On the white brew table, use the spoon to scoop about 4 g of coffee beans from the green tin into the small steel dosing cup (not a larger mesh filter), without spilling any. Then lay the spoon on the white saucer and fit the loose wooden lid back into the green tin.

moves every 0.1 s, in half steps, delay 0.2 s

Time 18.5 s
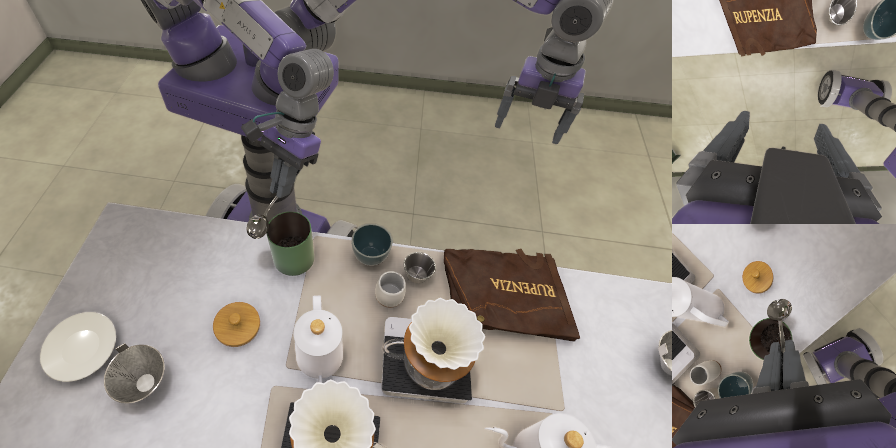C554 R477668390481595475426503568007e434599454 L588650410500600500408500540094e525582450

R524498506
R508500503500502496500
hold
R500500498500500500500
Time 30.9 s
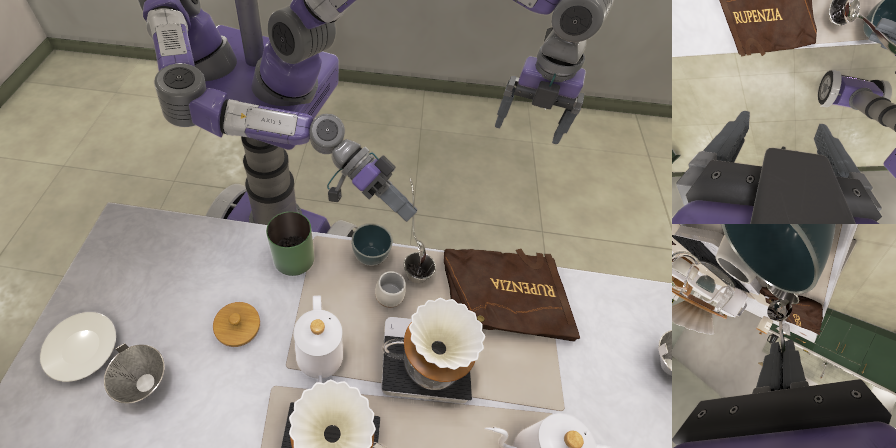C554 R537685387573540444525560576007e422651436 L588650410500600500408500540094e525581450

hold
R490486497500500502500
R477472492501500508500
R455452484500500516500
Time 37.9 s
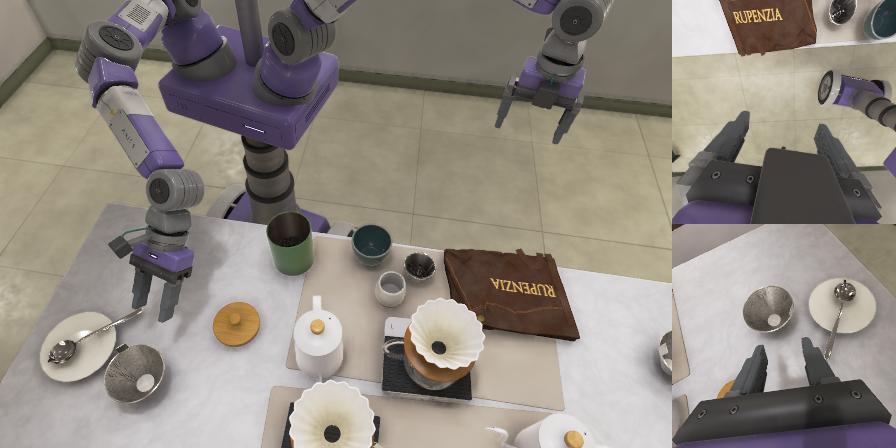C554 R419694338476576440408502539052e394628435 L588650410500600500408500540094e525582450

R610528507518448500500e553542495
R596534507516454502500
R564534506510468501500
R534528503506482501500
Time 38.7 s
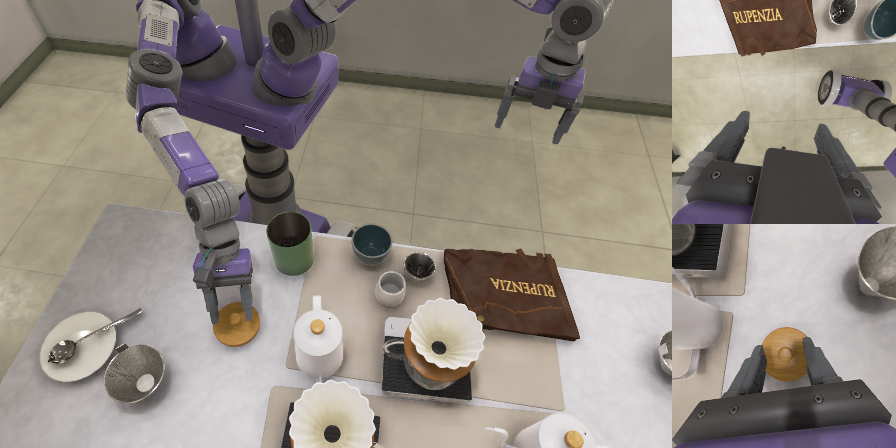C554 R450704340505587450401500489052e411642434 L588650410500600500408500540094e525582450

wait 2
R500510500500500500497
R500522500500500500493
R500528500
R500526500500500500490
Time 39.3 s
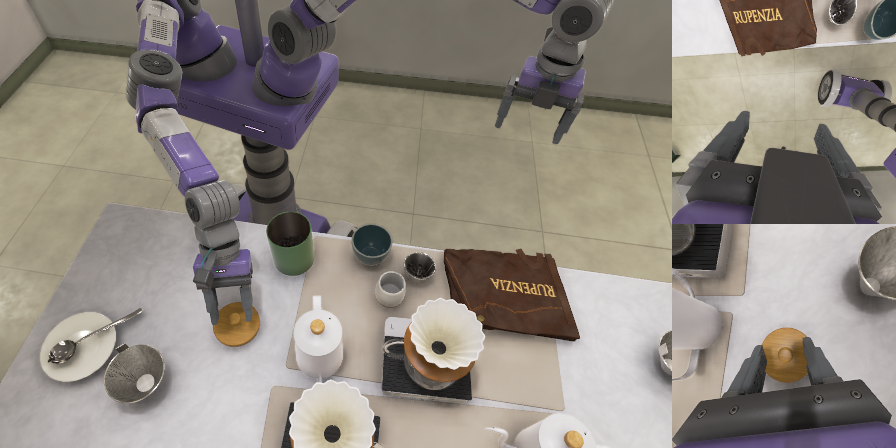C554 R450706340505587450401500489052e411643434 L588650410500600500408500540094e525582450

R500522500
R500518500
R500512500
hold
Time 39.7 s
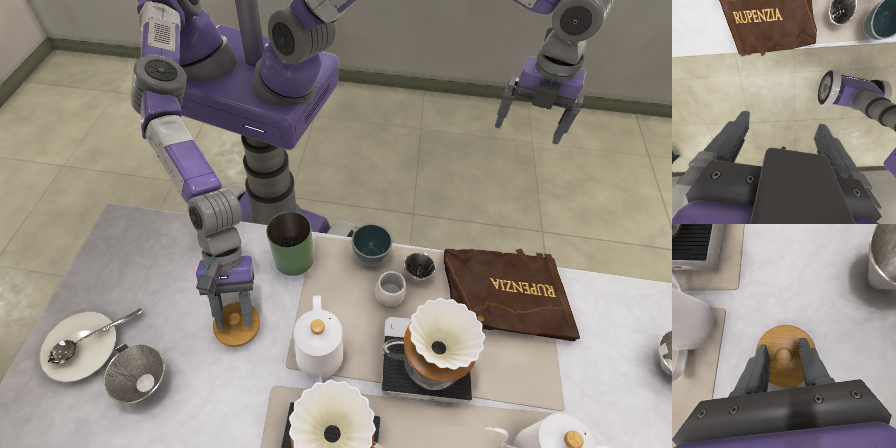C554 R450711340505587450401500489042e412646434 L588650410500600500408500540094e525582450

hold
R500498500500500500460
R500498500500500500460
R500500500500500500460
hold
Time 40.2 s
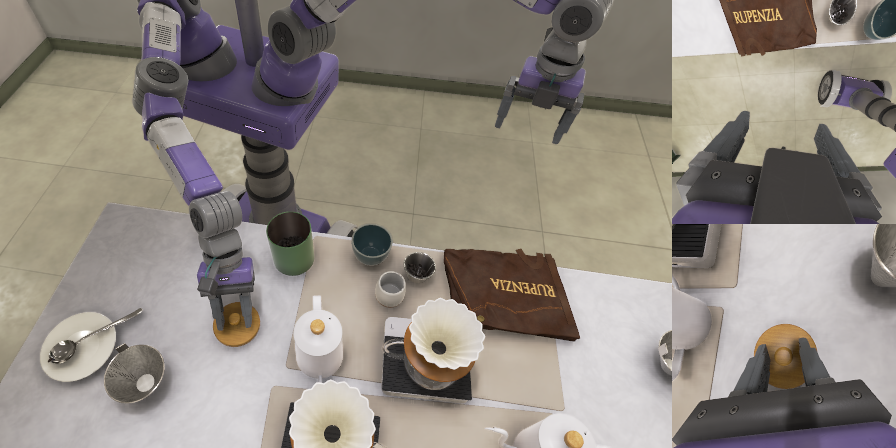C554 R450711340505587450401500489042e412646434 L588650410500600500408500540094e525582450

hold
R500500500500500500470
hold
hold
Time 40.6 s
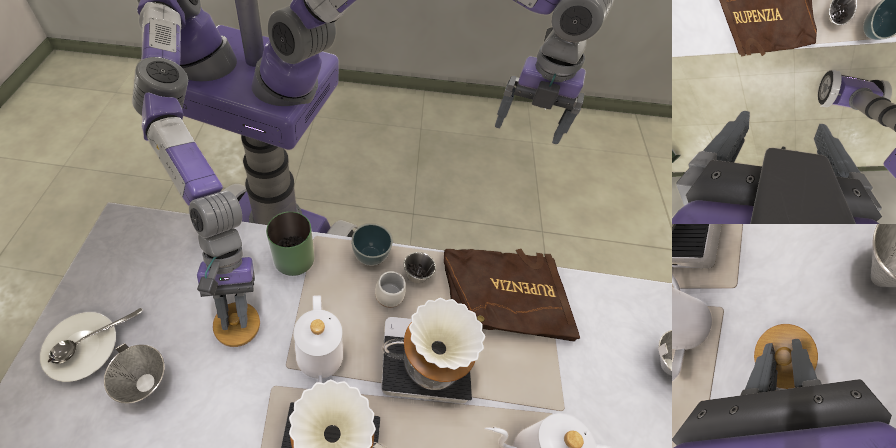C554 R450711340505587450401500489022e412646434 L588650410500600500408500540094e525582450

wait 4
R503484506500496500500
R508466517500492500500
R513440535500486500500
R517422552500480500500
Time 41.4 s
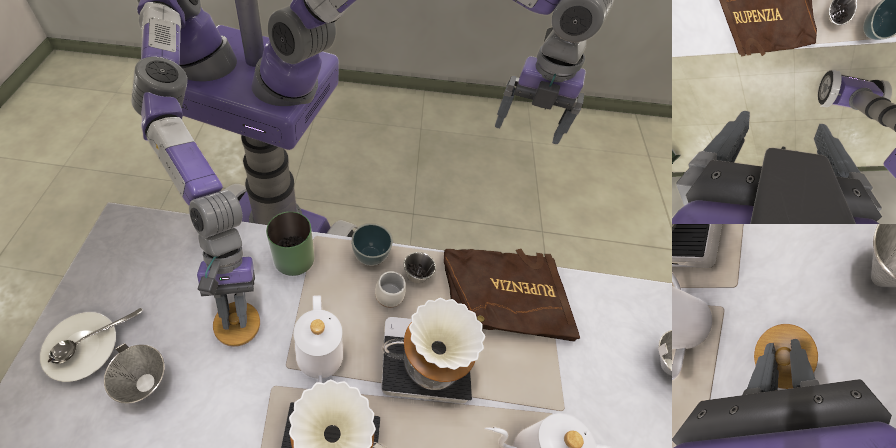C554 R451709341506587450401500487021e409642433 L588650410500600500408500540094e525582450

R520412560502476500500e435426508
R524410563502476500500e445436513
R526410563502474500500
R526416569502472500500
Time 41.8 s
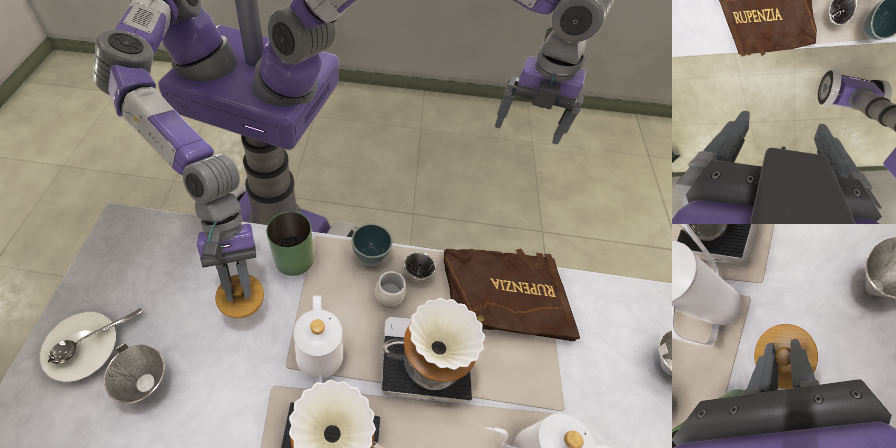C554 R454693352513587452404500473021e395627435 L588650410500600500408500540094e525581450

R530438581502466498500
R536466590500464500500
R529488575500470500500
R521496550502478500500e479498506
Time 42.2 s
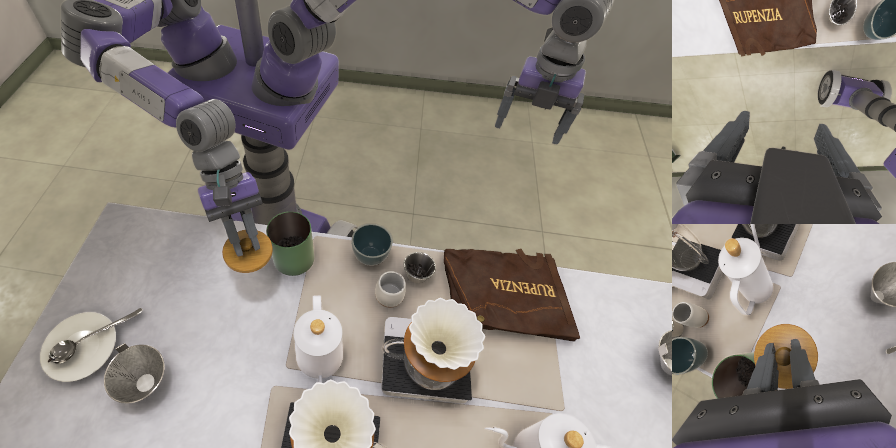C554 R460677367524587456412500452021e387616439 L588650410500600500408500540094e525581450

R510500523
R503502508
hold
hold
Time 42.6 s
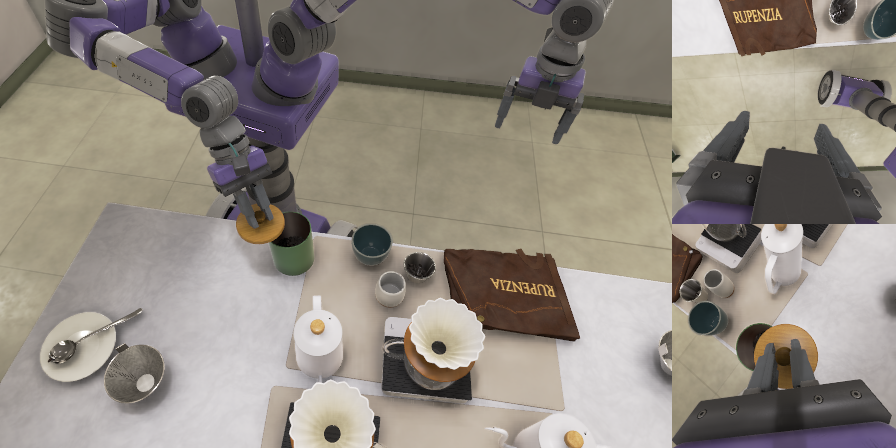C554 R464677377529587460419500442021e384615440 L588650410500600500408500540094e525582450

R512502501
R524506504
R537510508
R545510510
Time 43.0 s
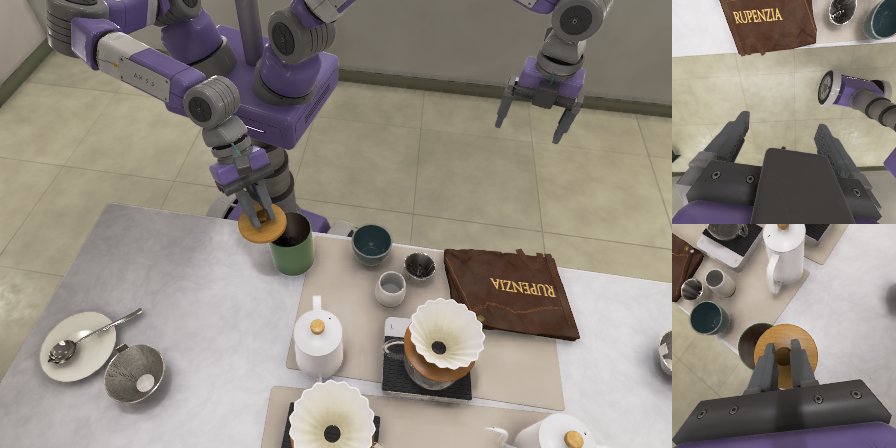C554 R465677377529587460419500442021e385615439 L588650410500600500408500540094e525582450

R545514510
R537516508
R522518504
R508518503
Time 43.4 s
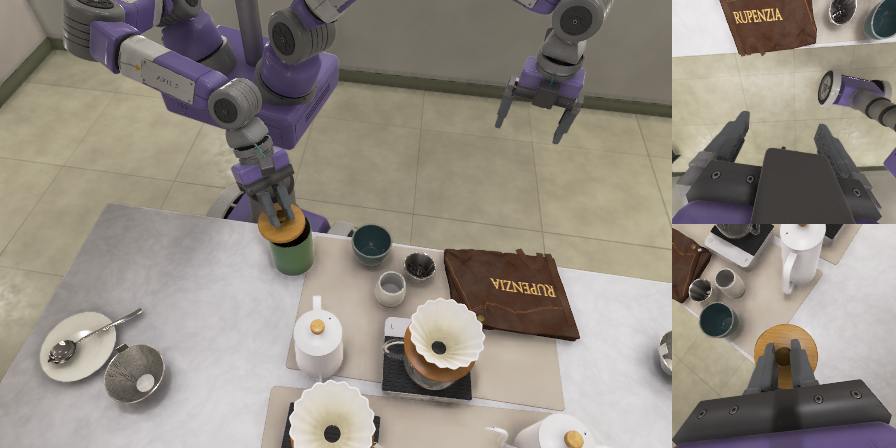C554 R474680379529587460419500442021e392616438 L588650410500600500408500540094e525582450

R500512500
R498504500
hold
hold
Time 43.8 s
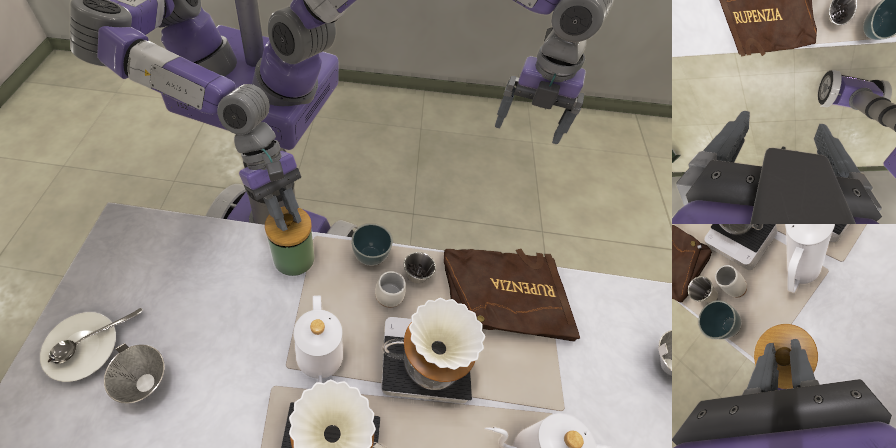C554 R476683379529587460419500442021e394617437 L588650410500600500408500540094e525582450

R500500500
R500502500
R500506500
R500510500
R500512500
R500512500
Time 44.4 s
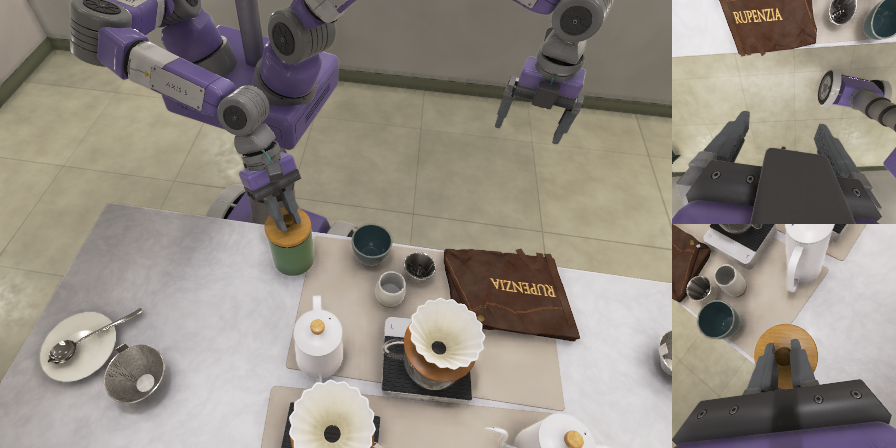C554 R476684379529587460419500442021e394618437 L588650410500600500408500540094e525582450

R500512500
R498514500
R500514500
hold
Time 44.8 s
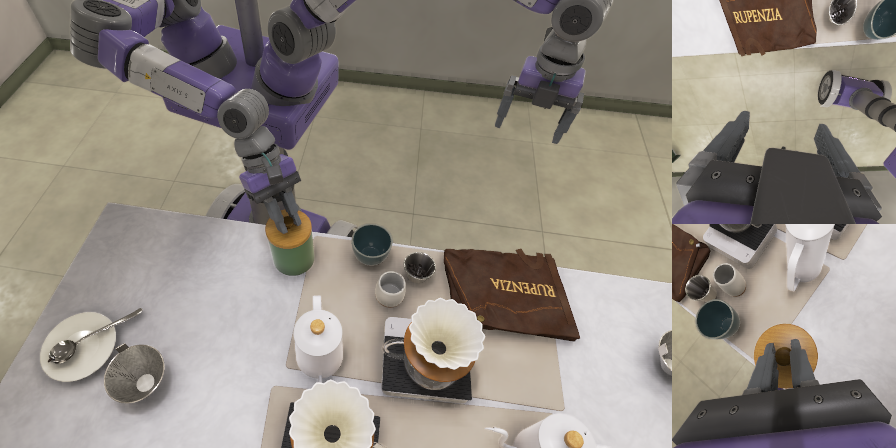C554 R476685379530586459419500442021e394618437 L588650410500600500408500540094e525582450

hold
R500518500
R500522500
R500526500
R500530500e501520494
R500534500
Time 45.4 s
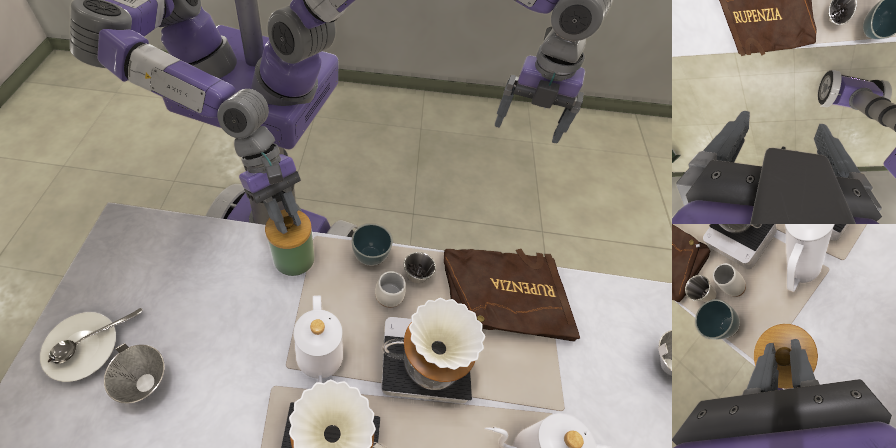C554 R476685379530586459419500442021e394618437 L588650410500600500408500540094e525582450

R500538500
hold
hold
hold
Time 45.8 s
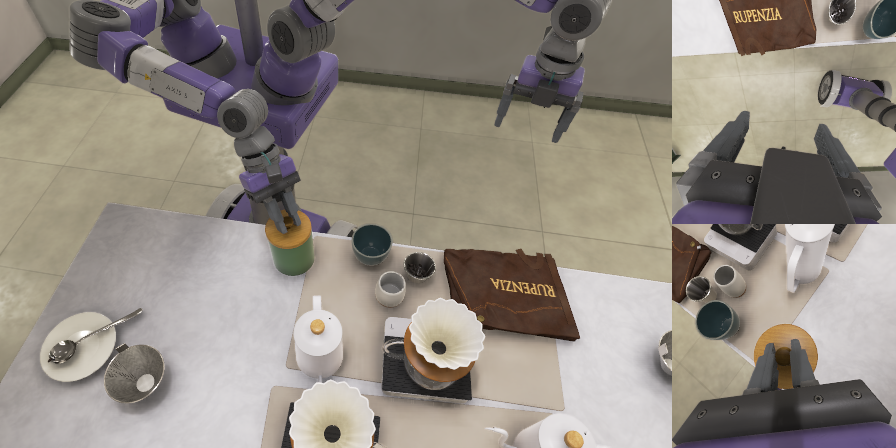C554 R476685379530586458419500442021e394619437 L587650410500600500408500540094e525581450

R500520500
R500504500504500502521
R500500500
hold
hold
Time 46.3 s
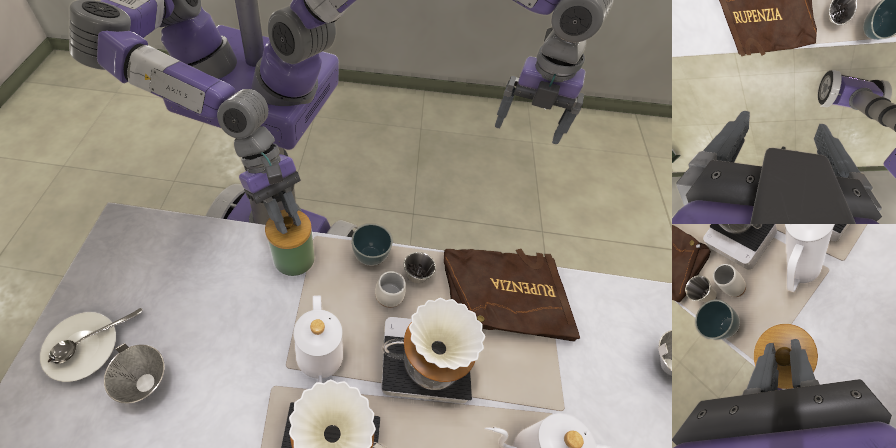C554 R476685379530586459419500442021e393619437 L588650410500600500408500540094e525582450

hold
hold
hold
hold
R500486500
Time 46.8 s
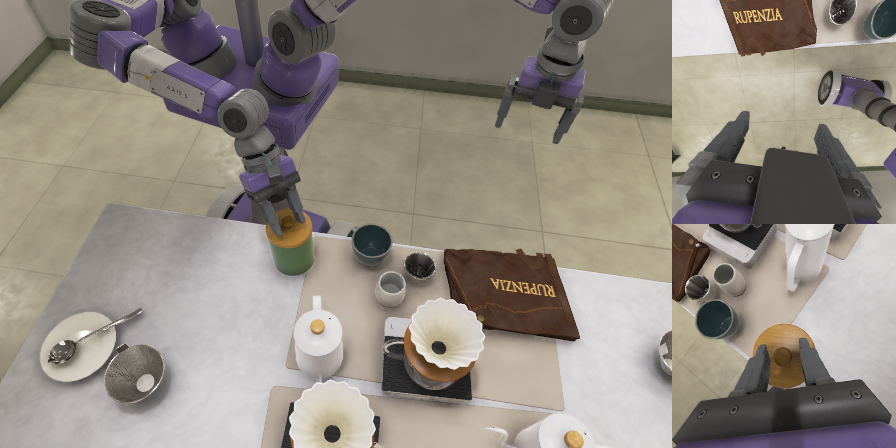C554 R476685379529587459419500442042e394619437 L588650410500600500408500540094e525581450

R500468502500500500506
R495446510
R488432521500498500518
R479424534e468458521
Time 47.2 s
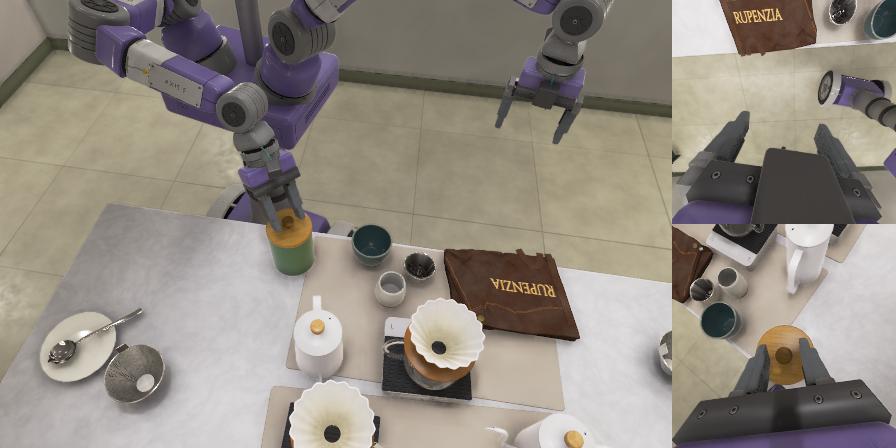C554 R476681380529587459419500442042e394617437 L588650410500600500408500540094e525581450

R472424545500500500526e461454526
R469426549e463452531
R474428546502500502504e467456531
R481446534e478466524
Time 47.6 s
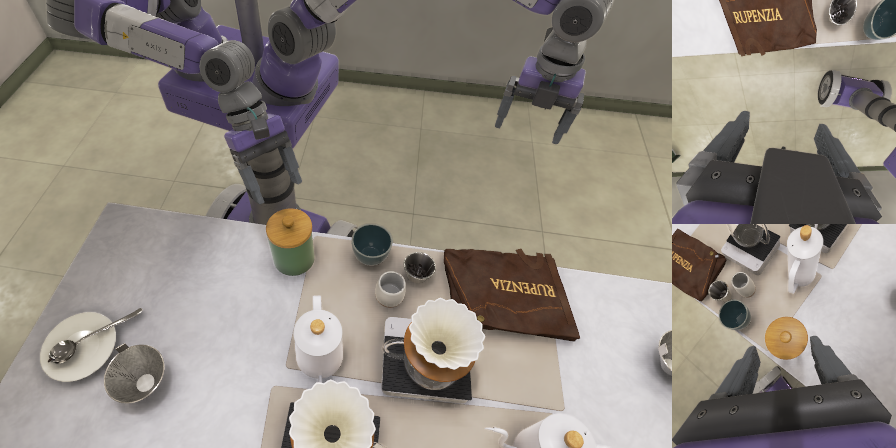C554 R470662389530586459419500441071e385605444 L588650410500600500408500540094e525582450

R488466523e484478517
R493484509500500500500
hold
R500500500
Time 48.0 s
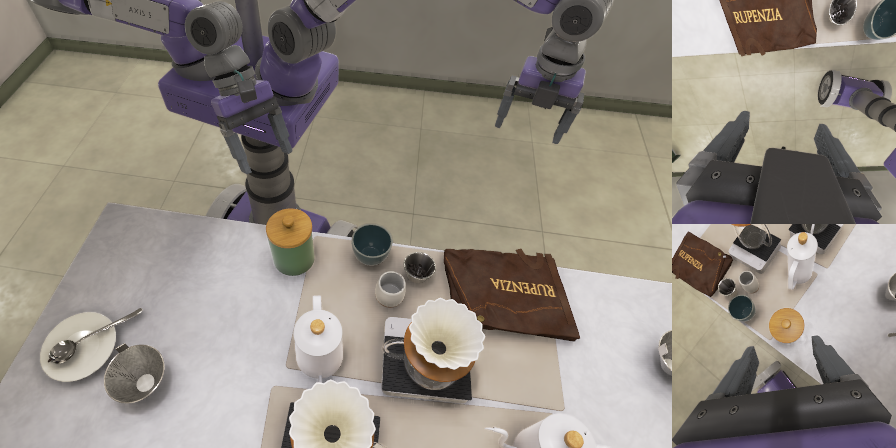C554 R467654394529587460419500441075e381600448 L588650410500600500408500540094e525581450

hold
hold
hold
hold
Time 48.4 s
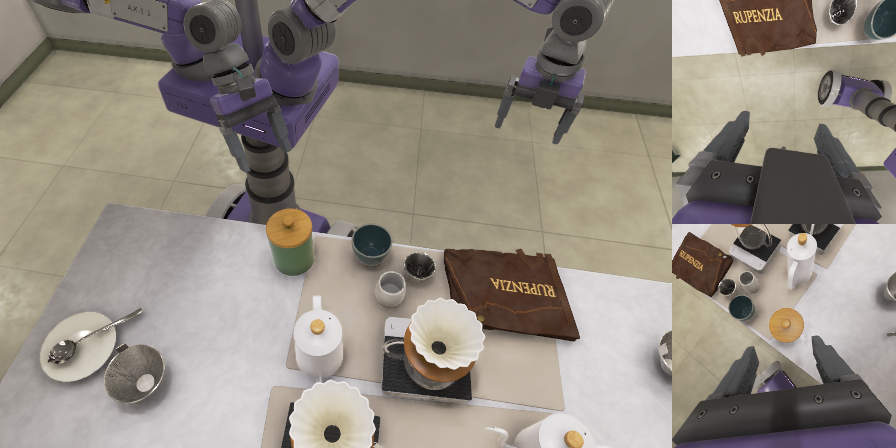C554 R467654394529587460419500441075e381600448 L588650410500600500408500540094e525581450

hold
hold
hold
hold
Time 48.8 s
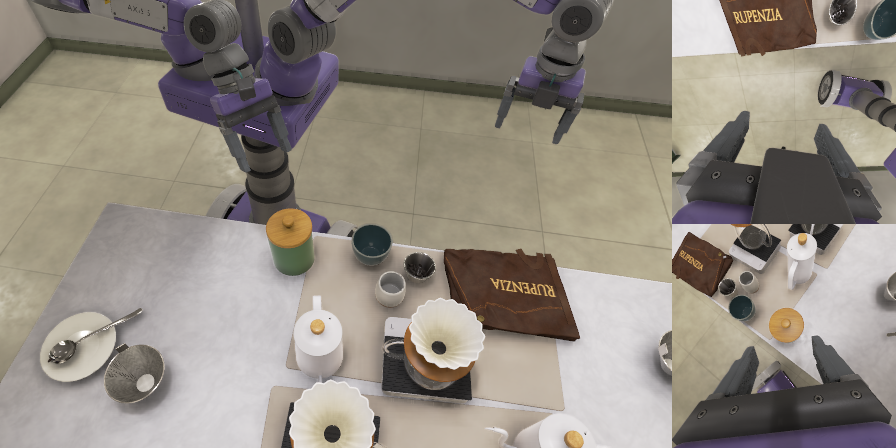C554 R467654394529587460419500441075e381600448 L588650410500600500408500540094e525581450

done
